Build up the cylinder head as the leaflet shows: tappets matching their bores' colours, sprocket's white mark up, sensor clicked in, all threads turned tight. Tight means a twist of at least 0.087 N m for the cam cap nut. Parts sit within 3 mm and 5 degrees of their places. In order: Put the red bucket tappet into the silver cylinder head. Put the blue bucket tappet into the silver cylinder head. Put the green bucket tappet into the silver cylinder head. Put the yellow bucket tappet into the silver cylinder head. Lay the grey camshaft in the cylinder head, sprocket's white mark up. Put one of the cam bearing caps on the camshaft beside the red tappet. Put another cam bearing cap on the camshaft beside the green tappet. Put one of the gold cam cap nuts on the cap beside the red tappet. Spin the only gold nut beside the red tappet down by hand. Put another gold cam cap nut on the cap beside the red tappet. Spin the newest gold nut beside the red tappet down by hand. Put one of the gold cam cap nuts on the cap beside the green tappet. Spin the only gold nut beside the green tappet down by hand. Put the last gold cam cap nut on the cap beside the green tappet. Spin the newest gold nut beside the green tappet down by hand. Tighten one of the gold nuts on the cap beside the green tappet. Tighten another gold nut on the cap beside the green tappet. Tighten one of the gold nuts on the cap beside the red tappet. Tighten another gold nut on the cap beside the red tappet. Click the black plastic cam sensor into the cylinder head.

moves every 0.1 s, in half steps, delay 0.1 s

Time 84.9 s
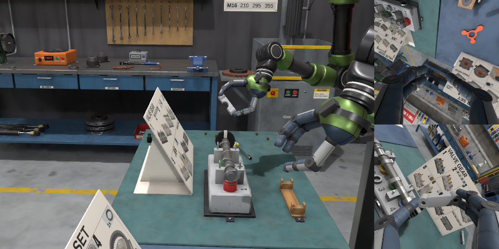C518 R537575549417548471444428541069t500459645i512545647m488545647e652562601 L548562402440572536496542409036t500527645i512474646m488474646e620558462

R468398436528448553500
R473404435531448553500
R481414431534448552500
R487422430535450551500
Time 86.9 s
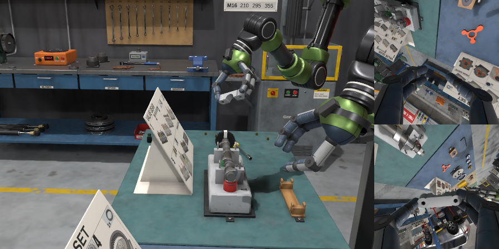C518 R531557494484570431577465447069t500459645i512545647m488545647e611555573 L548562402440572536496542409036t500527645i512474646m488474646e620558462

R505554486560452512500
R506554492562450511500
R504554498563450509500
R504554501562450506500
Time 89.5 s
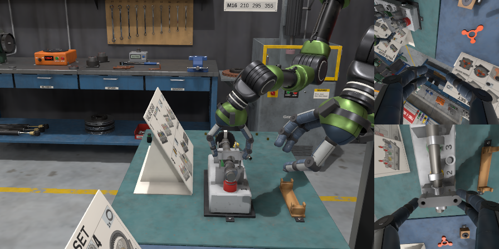C518 R532600494500600500600500496069t500459645i512545647m488545647e606548558 L548561402440572536496542409036t500527645i512474646m488474646e620558462

R502512501
R502512501
R503512502500498500500
R503512502
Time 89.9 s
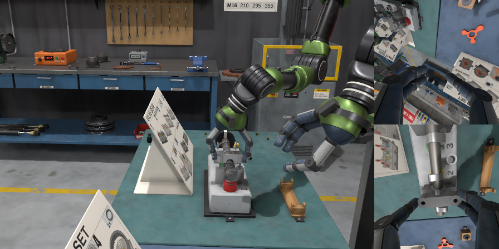C518 R532602493500600500600500496069t500459645i512545647m488545647e606548558 L548561402440572536496542409036t500527645i512474646m488474646e620558462

R503512502
R502512501
R502512501
R502512501
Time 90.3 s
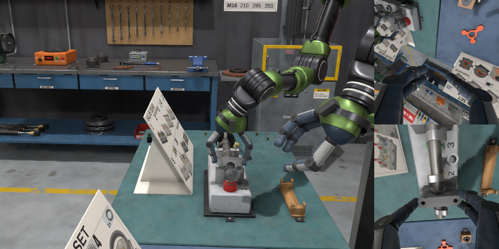C518 R532605493500600500600500497069t500459645i512545647m488545647e606548559 L548561402440572536496542409036t500527645i512474646m488474646e620558463

R503512502
R502512501
hold
hold
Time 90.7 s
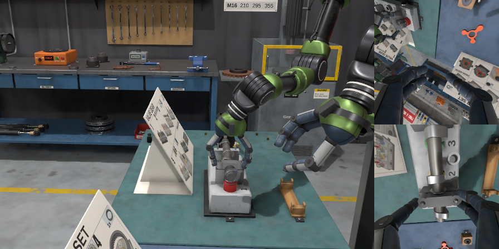C518 R532607493500600500600500497069t500459645i512545647m488545647e606548558 L548562402440572536496542409036t500527645i512474646m488474646e620558463

hold
R503500502t500513499i500487499m500488499
Rt500505500i500495500m500495500
Rt500499500i500501500m500501500
Rt500498500i500502500m500502500
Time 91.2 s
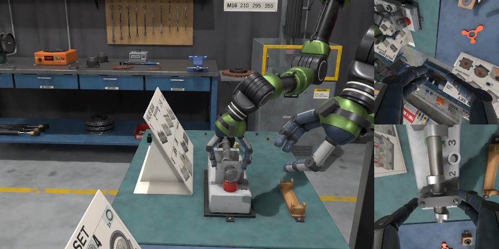C518 R532607493500600500600500497072t500457645i512546647m488546647e606548558 L548561402440572536496542409036t500527645i512474646m488474646e620558463

Rt500497500i500503500m500503500
Rt500497500i500504500m500504500
Rt500492500i500506500m500506500
Rt500494500i500503500m500504500
Ri500499500m500501500
Ri500498500m500498500
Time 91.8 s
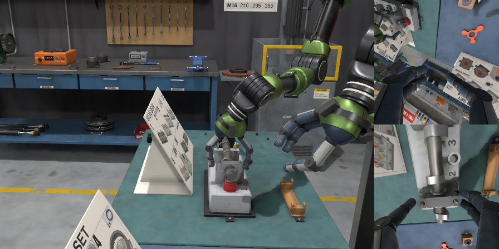C518 R532608493500600500600500497085t500450645i512551647m488552647e606548558 L548561402440572536496542409036t500527645i512474646m488474646e620558462

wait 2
R500496503
R500484503
R502466501
R503446502
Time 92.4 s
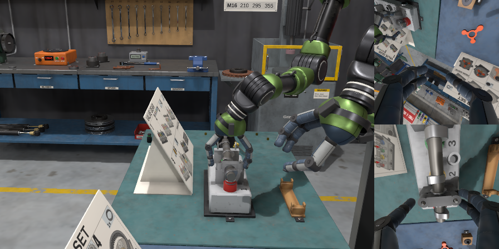C518 R532606494500600500600500497084t500449645i512550647m488550647e606548559 L548562402440572536496542409036t500527645i512474646m488474646e620558462

R503432502
R503426502
R502430501
R502450501
